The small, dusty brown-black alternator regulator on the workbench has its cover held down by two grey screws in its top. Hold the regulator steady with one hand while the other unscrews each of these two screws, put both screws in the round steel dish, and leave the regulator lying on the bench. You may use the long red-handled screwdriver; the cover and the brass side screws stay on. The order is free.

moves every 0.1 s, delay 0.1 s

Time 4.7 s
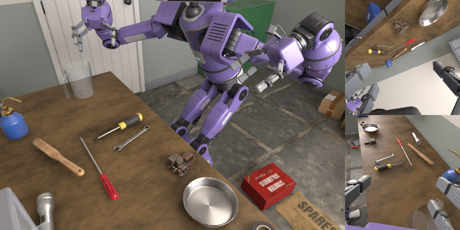C537 R422589484511564424401504489128e413616583 L557587407422557474520484403128e646610467

hold
R500498500e500495503 L500498500
R500492500e500485509 L500493500e500495499
R500485501e500476513 L501486501e500489498
R501479501e501470513 L501480501e501484498
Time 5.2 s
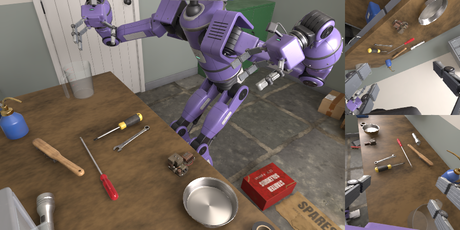C537 R422586483511563424401504489128e413612585 L557584407422557474520484403128e646609467

R501475500500500501500e501466511 L500476500e501480496
R500472500e501465509 L500473500500500501500e501478495
R500476500e502471507 L500476500e501480497
R500478501499500500500e503474507 L500479500e501482498
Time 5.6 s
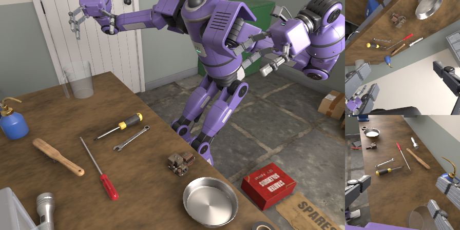C537 R423574484511564423401503489128e413597590 L557573407422557474520484403128e646600465

R500479501e503475507 L500480500499500500500e500483497
R500481500e503476506 L500481500e500484497
R500483500e504477505 L500483500e501485498
R501482500e505477505 L501482500e501484498
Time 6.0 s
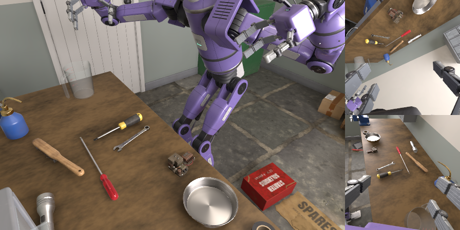C537 R423565484511563423401503488128e414586592 L557564407422556474520483404128e647592463

R500478500e505473506 L501479500e501481497
R500479500e506472507 L500479500e501481496
R500481500e507472507 L500480500e501482496
R500483500e508472508 L499482500e501482496
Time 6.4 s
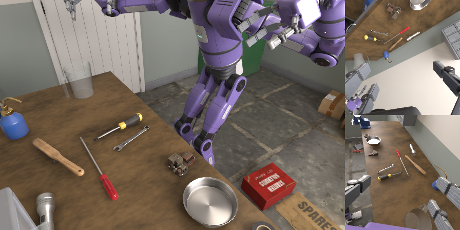C537 R423556484511563423401503488128e416574595 L557555408422556474520483403128e647584462

R499488500e509476508 L499487499e501485497
R498496499501500499500e507483507 L499493499501500499500e500490498
R499502499e503492504 L499499500e499496497
R499504499 L499502500
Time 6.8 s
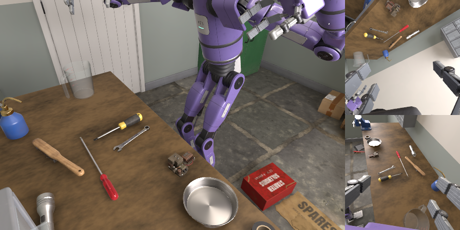C537 R422552484511563424401504488128e420563598 L557550407422557475520484403128e647577461

hold
hold
R501498501
L500499500
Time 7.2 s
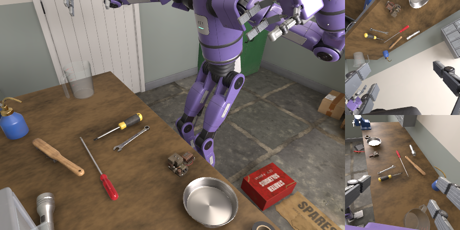C537 R422553483511563424401504488128e420563599 L557550407422557474520484403128e647578460

L498500499
L495502499499502499500
L491505498498505498500
L487508497497507498500e492503489
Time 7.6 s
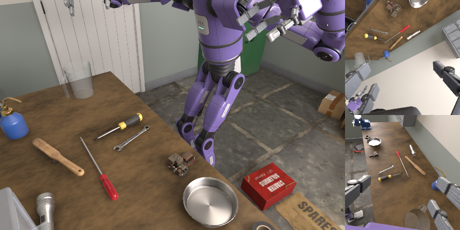C537 R422553484511563424401504489128e420563599 L555551407422558476517482403128e647578460

L483512497496509497500e489506486
L479514497495511497500
L475516498495513496500
L471518499493516495500e485501479
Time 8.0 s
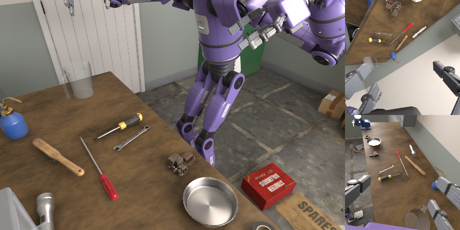C537 R422553483511564424401504489128e420563599 L546557405422560484501476403128e643579454

L468520499492517495500e480503476
L466522500491518495500e480501477
L465524502490520495500e479498477
L465527504489522494500e479497477
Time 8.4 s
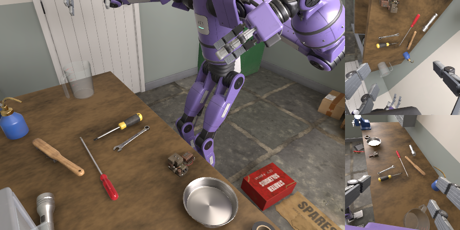C537 R422553483511563424401504489128e420563599 L532567405424566498472465411128e635579444

L464527505488523494500e477495476
L465528506487524493500e476493476
L468530506486524493500e476492478
L471531506485525493500e476489479
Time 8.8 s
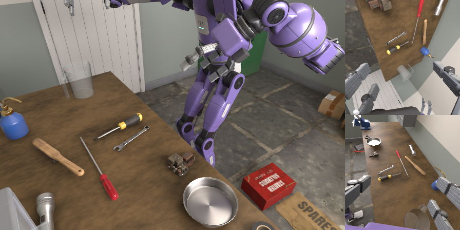C537 R422553483511564424401504489128e420563599 L516580407434574511439455435128e624577433

L475531506485526493500e476487480
L479531504486525492500e477485481
L484531502486525492500
L489531500486525492500
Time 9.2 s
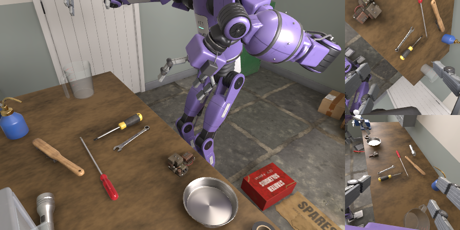C537 R422553483511564424401504489128e420563599 L505594409449585517415454476128e614571424

L494529496486524492500e483482488
L499528494487523492500e486479490
L503525491488522491500e487479491
L507523489489521491500e487480492
